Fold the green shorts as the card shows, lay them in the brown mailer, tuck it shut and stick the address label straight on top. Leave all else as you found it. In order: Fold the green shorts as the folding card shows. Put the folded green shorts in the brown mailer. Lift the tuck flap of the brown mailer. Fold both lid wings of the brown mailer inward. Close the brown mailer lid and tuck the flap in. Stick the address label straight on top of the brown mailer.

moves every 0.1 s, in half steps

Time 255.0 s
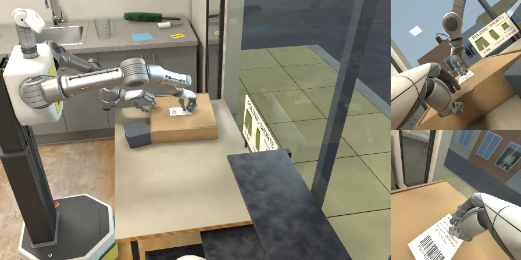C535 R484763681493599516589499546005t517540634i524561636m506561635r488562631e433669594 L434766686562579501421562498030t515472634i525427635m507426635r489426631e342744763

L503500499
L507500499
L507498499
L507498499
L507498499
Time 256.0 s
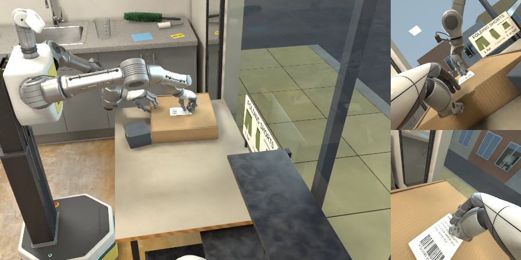C535 R484763681493599516589499546005t517540634i524561636m507563635r488562631e433669594 L437766687561579501421561498031t515474635i525427635m507426635r489426631e344743763

Lt501497499
Rm500504503
hold
R493506496497502501500m500503502
R490506497495502502500m500503502
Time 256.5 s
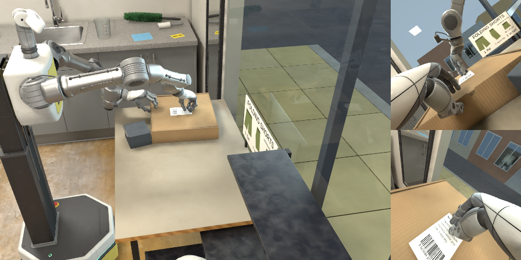C535 R484763681493599514589500546006t517540634i524561636m507564636r488562631e432668595 L437766687561579501421561498031t515473634i525427635m507426635r489426631e344744763

R486506497490502502500m500502502 Lt501497500
R482506496487504503500m500500501
R479506497487504505500m500499501
R480506495487504505500m500498500
R484506497487504503500m500498500
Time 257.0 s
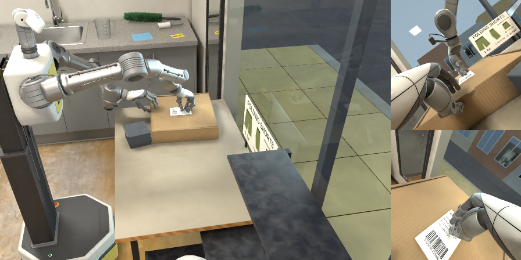C535 R481763680492600504590506542006t517540634i524561636m507563636r488562631e431665600 L437766687561579501421561498031t515473634i525427635m507426635r489426631e344744763

R487504496489504504500m500498500 Lt501496499
R487504496492504503500 Lt501496499
R489502495495502502500 Lt501496499
R493502496 Lt501496500
hold
hold
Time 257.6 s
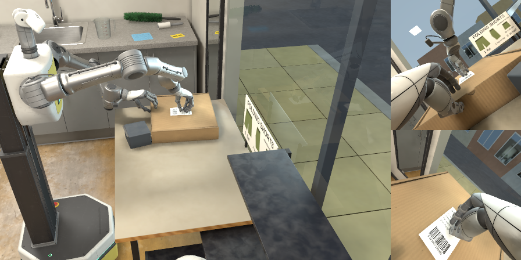C535 R479763680491600499591509540005t517540634i524561636m507561636r488562631e430664603 L437766687561579501421561498030t515472634i525427635m507426635r489426631e344744763

Ri501500500
R495502497m500501500
R490504497
R486504497498500499500
R479504497
R473506496 Lt501497499
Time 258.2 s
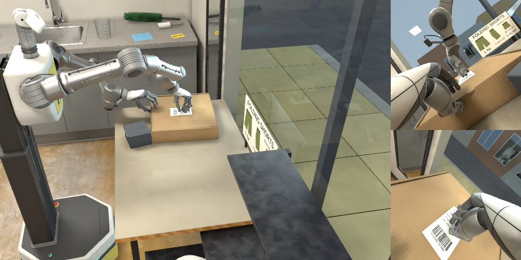C535 R478763680491600499591508540005t517540634i525561635m507562636r488562631e429662604 L437766687561579501421561498030t515472634i525427635m507426635r489426631e344744763

R471506495
R471504495500498500500
R473504496498498499500i499500500
R471504495
R471504495497498501500
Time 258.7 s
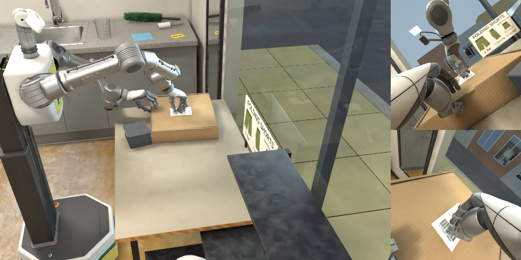C535 R471764679492600498591508541005t517540634i524561635m507561635r488562631e428657605 L437766687561579501421562498030t515472634i525427635m507426635r489426631e344744763

R471504495
R473504496500498500500m499500500
R473506496
R471504495498498499500 Lt500497500
R471504495i501500500
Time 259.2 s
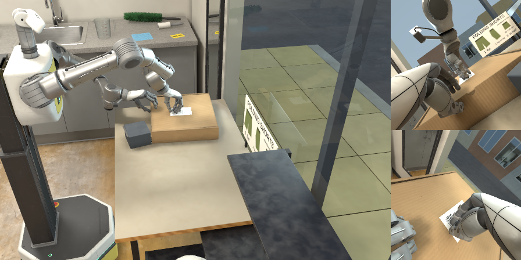C535 R465764678494600497590507542005t517540634i524561635m506561635r488562631e426653607 L437766687562579501421562498030t515472634i525427635m507426635r489426631e344744763

R473504496m501500500
R478504496
R482504496
R487504496i500501500
hold
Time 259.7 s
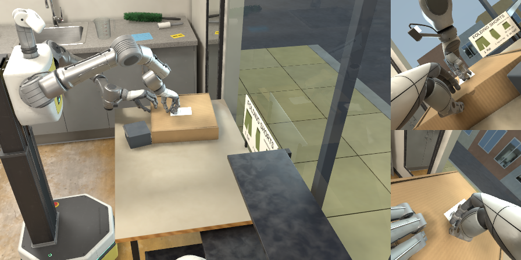C535 R461764678494600497590507542005t517540634i525561635m507561635r488562631e425651609 L437766687561579501421561498030t515472634i525427635m507426635r489426631e344744763

R493504496
hold
Ri500500501
hold
R501496498
R506486501
R520480505 Lt500498499
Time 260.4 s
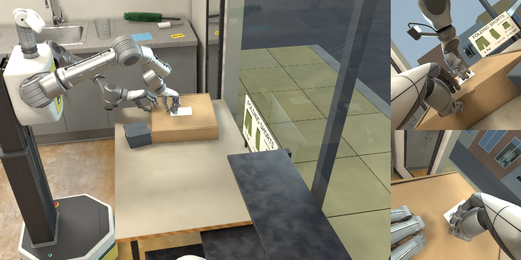C535 R462762679493600497590507542005t517540634i525562636m507561635r488562631e425651608 L437766687561579501421561498029t515472634i525427635m507426635r489426631e344744763

R532482507
R541488507i500500499
R547492508
R548494510
R548498510
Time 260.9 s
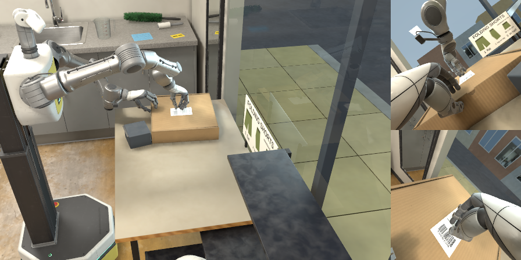C535 R474760682493600497590508542005t517540634i525561635m507561635r488562631e428658605 L437766687562579501421562498029t515471634i525427635m507426635r489426631e344744763

R547500512 Lt500500499
R547502512 Lt500501500
R540504509
R529508505 Lt500501501
R515512501
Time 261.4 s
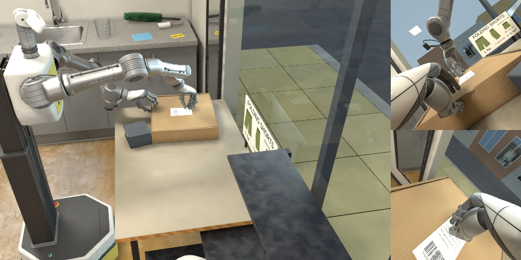C535 R485762685492600497590508542005t517540634i525561635m507561635r488562631e430669606 L437766687561579501421562498030t515472634i525427635m507426635r489426631e344744763

R507512499
R501508498
hold
hold
R499500497i500500501
R499502497
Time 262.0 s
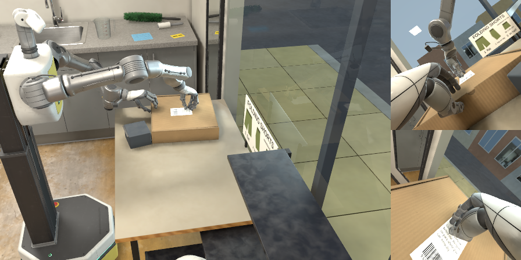C535 R486763685493600497590508542004t517540634i525561635m507561635r488562631e430671607 L437766687562579501421562498030t515472634i525427635m507426635r489426631e344744763

R495504497
R488504497
R482504496
R478504496i500501500
R473504496
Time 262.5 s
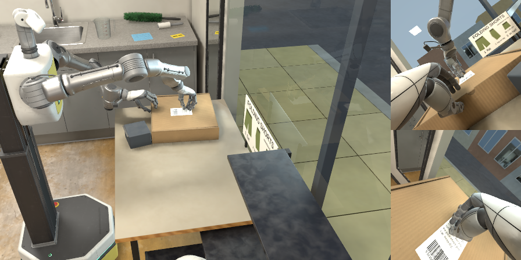C535 R483764685494600497590507542005t517540634i525561636m507561635r488562631e430669607 L437766687562579501421562498030t515472634i525427635m507426635r489426631e344744763

R471506495
R471504495
R469504496
R471504495500500500500i501500500
R471504495
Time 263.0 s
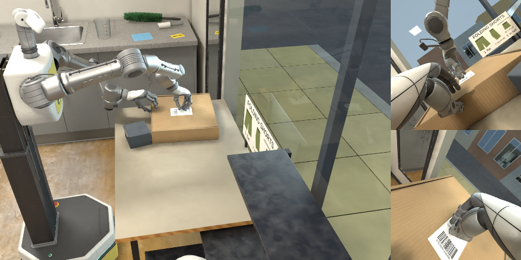C535 R477764684494600498590506542005t517540634i525561635m507561635r488562631e429664607 L437766687562579501421562498030t515472634i525427635m507426635r489426631e344744763

R471504495
R470504497
R470504497
R471504495
R470504494
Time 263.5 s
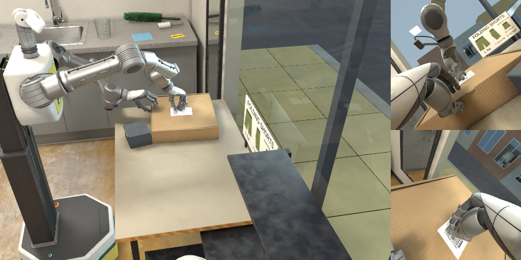C535 R471764684494600498590506542005t517540634i525561635m507561635r488562631e427660608 L437766687562579501421562498030t515472634i525427635m507426635r489426631e344744763

R470504494499502502500
R470506497i499500500
R470506497
R471504495
R474504494
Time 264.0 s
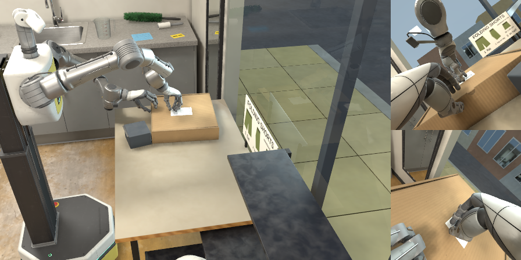C535 R465764684494600498591506541005t517540634i524561635m507561635r488562631e426656610 L437766687562579501421562498030t515472634i525427635m507426635r489426631e344744763

R480504495
R484506497500500500500
R487506496
Ri501500501
hold
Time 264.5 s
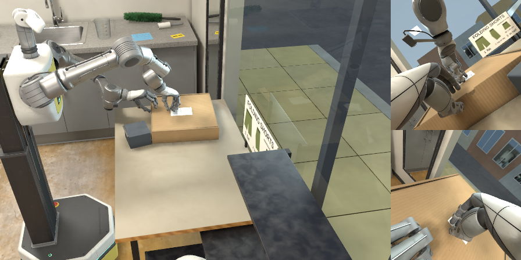C535 R462764683495600498591506541005t517540634i525561636m507561635r488562631e425654611 L437766687562579501421562498030t515472634i525427635m507426635r489426631e344744763

hold
hold
R499498497
R505488494i500500499
R520482490
R532480485501500503500
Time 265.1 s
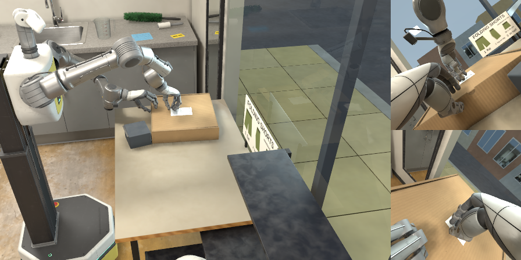C535 R464762683494600498591506541004t517540634i525560635m507561635r488562631e425654609 L437766687562579501421562498030t515472634i525427635m507426635r489426631e344744763

R538486481503498504500
R545492477
R545496480504500502500
R545498480
R545500482
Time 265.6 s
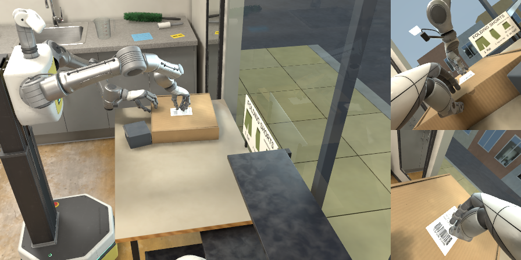C535 R475760679492600499590508542005t517540634i525561635m507561635r488562631e430660600 L437766687562579501421562498030t515472634i525427635m507426635r489426631e344744763

R544502479
R536506482500500500500
R526508488
R515512492
R507512495
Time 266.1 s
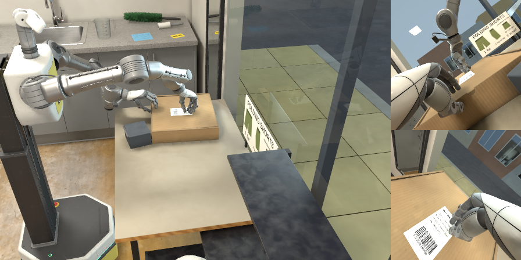C535 R485762675491600499590508542005t517540634i525561635m507561635r488562631e432667597 L437766687562579501421562498030t515472634i525427635m507426635r489426631e344744763

R502508496
hold
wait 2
R498502499
R496502498
R493504496i500501501
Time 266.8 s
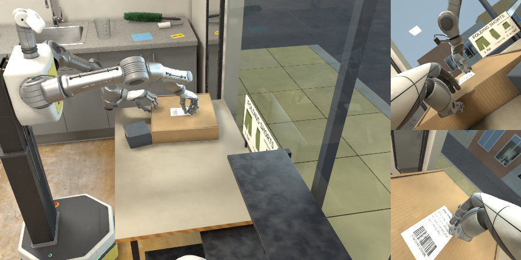C535 R486764675492600500590508542004t517540634i525560635m507560635r488562631e432668597 L437766687562579501421562498030t515472634i525427635m507426635r489426631e344744763

R487504496m500502501
R478504496i500501501
R473504496
R470506497
R470506497500500500500
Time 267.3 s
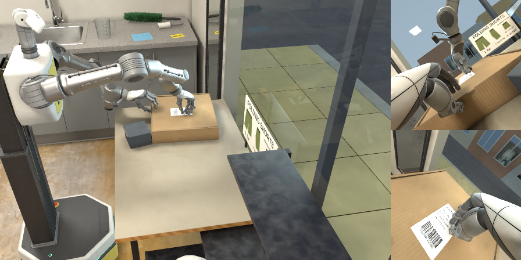C535 R481764675492600500591507542005t517540634i525561636m507562635r488562631e431664597 L437766687562579501421562498030t515472634i525427635m507426635r489426631e344744763

R470504494
R470504494
R471506495
R471504495i500500499
R470504494m500499500
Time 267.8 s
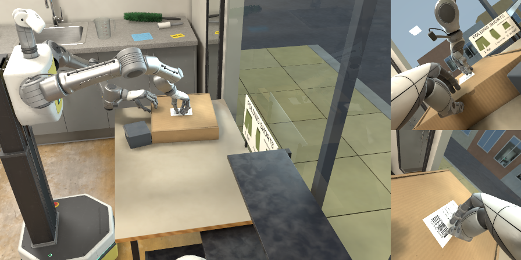C535 R474764674493600500591507542005t517540634i525561635m507562635r488562631e430659598 L437766687562579501421562498030t515472634i525427635m507426635r489426631e344744763

R471504495
R470504497i501500500m500500501
R470504497
R471504495
R471504495
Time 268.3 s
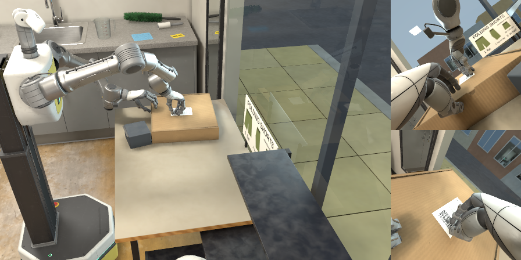C535 R468764673493600500591507542004t517540634i526561635m506560635r488562631e429655599 L437766687562579501421562498030t515472634i525427635m507426635r489426631e344744763

R470504497502500501500m500502501
R471504495
R473506496i499500501
R476504495
R479504497
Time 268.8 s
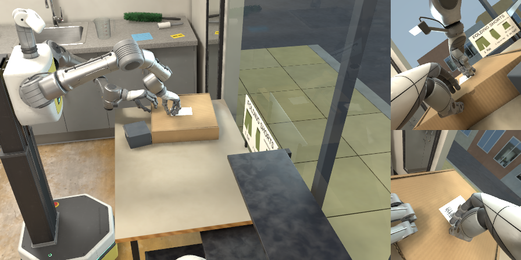C535 R462764673493600501591506542005t517540634i525562636m506562635r488562631e427652600 L437766687562579501421562498030t515472634i525427635m507426635r489426631e344744763

R484506497
hold
hold
hold
R495496496t499497500i500503499m500504501r500503500 L495492497t499504500i500496500m499496500r500496500
R497484496t499493500i500507499m500508501r500506500 L487486498t499508500i500492500m499493500r500493500
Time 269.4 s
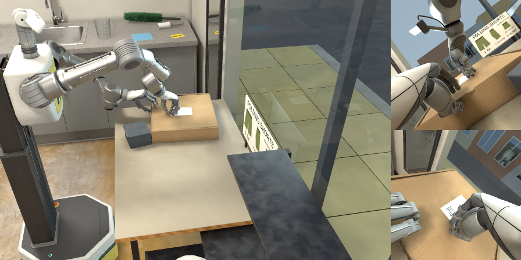C535 R461764673492600501591507542006t517540634i525562636m506562636r488563631e427651601 L437766687562579501421562498031t515473634i525426635m507425635r489425631e344743763

R501468494t498490500i500510499m500512500r500509500 L484478501t498510500i500490500m500490500r500490500
R502454492t498489500i500511500m500510499r500510500 L482472505t498511500i500489500m500489500r500489500
R502450487500502496500t498489500i500511501m500509499r500511500 L486470506501498503500t498511500i500489500m500489500r500489500e505480512
R500454482501506494500t498489500i500511501m500509500r500511500 L492472512501496507500t498511499i500489500m500489500r500489500e512476512
R501456476501506494500t498489499i500511500m500510500r500511500 L497472516500496509500t498511499i500489500m500489500r500489500e511474514
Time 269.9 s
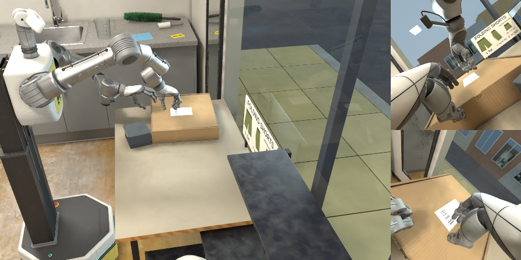C535 R462753671495600501591504540037t514524635i525578636m506578635r488578631e425644597 L433759689560580502420560497064t512489634i525409635m506409635r489409631e344740766

R503458470499506493500t498489500i500511500m500511500r500511500 L497470519499496506500t498511500i500489500m500489500r500489500e506474514
R503458466500506491500t498489500i500511500m500511500r500511500 L497470521501496507500t498511500i500489500m500489500r500489500
R502460463500506491500t498489500i500511500m500511500r500511500 L495472524501496507500t498511500i500490500m500489500r500489500
R502464461501506494500t498489500i500511500m500511500r500511500 L495472524501496507500t498511499i500490500m500489500r500489500
R502468461501506494500t498489500i500511500m500511500r500511500 L497474525501496507500t499507499
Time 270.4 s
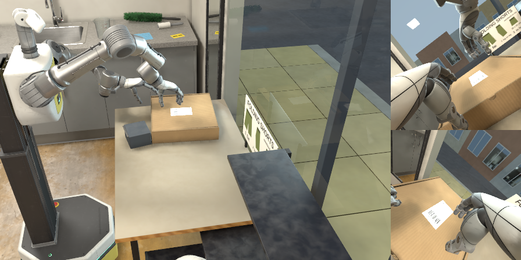C535 R464743663502600502594498535072t511507634i525595636m506595636r488596631e421634591 L432752695554584504416554494100t509507634i525391635m507391635r489391632e344733770

R502472461499504493500t498489500i500511500m500511500r500511500 L497474525499496506500
R503474462498504495500t498489500i500510500m500511500r500511500 L496476527499494506500
R503476462499504497500t498490499m500510500r500510500e490482475 L496476527501494507500i500499500
R502476459502502496500i500506499r500507500e489482472 L497478525501496507500e500464518
R501476458502502496500 L497478525499496506500e496464518
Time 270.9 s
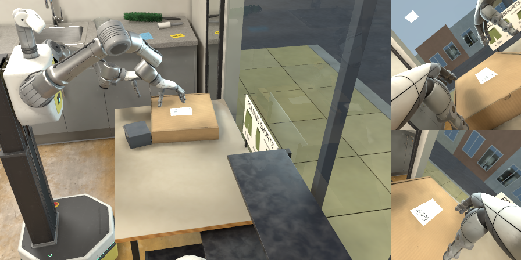C535 R465736653507600502594493532103t509491633i525610636m507611636r488612632e418628583 L432747703548588505413548491104t509510633i525388635m507387635r489387632e343724775

R499478457501504498500 L497478525499496506500e495466515
R501478458499504497500e498498454 L497480525499496506500e493468514
R500480455500502496500e504508442 L496480527499496506500e493468514
R501480453502502496500e498504445 L498478528499496506500e491468513
R499480453501504498500e493494456 L498478528500496504500e491466513
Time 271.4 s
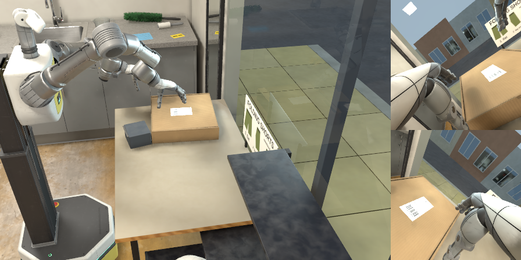C535 R466731642510599503595490529104t509490633i525613635m507612636r488613632e417626570 L431742711543590506411543487104t509510633i525388635m507387635r489387632e340716779

R496480454501504498500 L496480527500494504500
R496482454500502496500 L495482529499494506500
R497484452500502496500 L497484530499496506500
R498486450501504498500e490504448 L498482530499496506500
R499486448501504498500e492516438 L498482530499496506500
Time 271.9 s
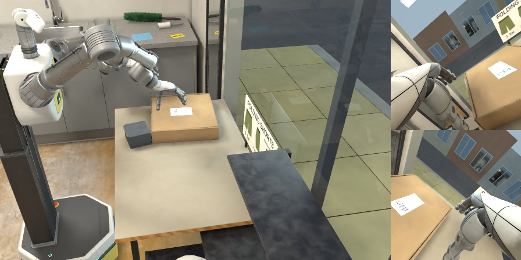C535 R466726630513599503596487527104t509490633i525613635m507612636r488613632e413624558 L430738719537593506409538482104t509510633i525388635m507387635r489387632e336707783

R498488445502502496500 L497482530501496507500
R496490445500502496500 L497484530501496507500
R495492446499504497500 L496486531500496504500
R495494451501504498500 L497486530500496504500
R497496456501502498500e489514454 L498490526500496504500
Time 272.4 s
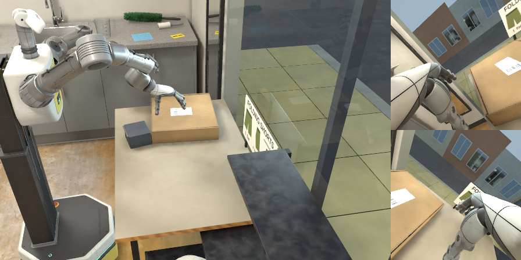C535 R466724616515599504596484524104t509490633i525613635m507612636r488613632e408625543 L429734727532595507408533479104t509510633i525388635m507387635r489387632e331698786

R497498465501502498500e493520459 L499492520
R499500475e497520470 L498494513499498502500
R498500486 L497496505
hold
hold
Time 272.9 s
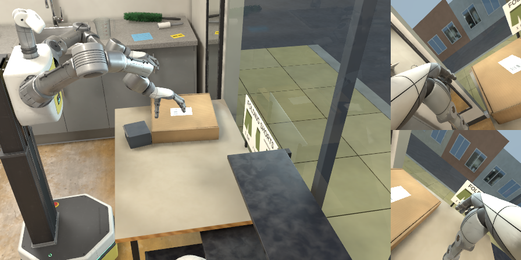C535 R466724611516599504596483523104t509490633i525613635m507612636r488613632e407629536 L429733731530595507408531478104t509510633i525388635m507387635r489387632e329695786

hold
hold
hold
hold
L498498499
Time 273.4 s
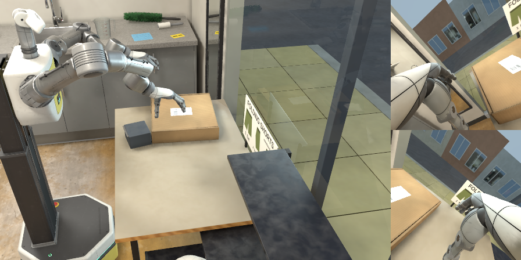C535 R466724611516599504596483523104t509490633i525613635m507612636r488613632e407629536 L429733730530595507408531478104t509510633i525388635m507387635r489387632e329695786

hold
hold
hold
hold
hold
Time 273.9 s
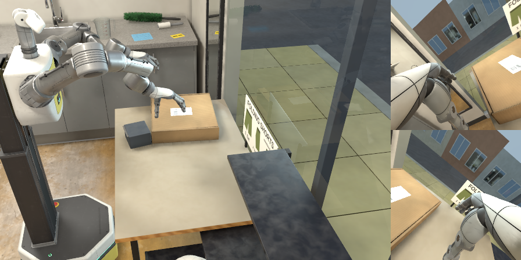C535 R466724611516599504596483523104t509490633i525613635m507612636r488613632e407629536 L430733731530595507408531478104t509510633i525388635m507387635r489387632e329695786

done
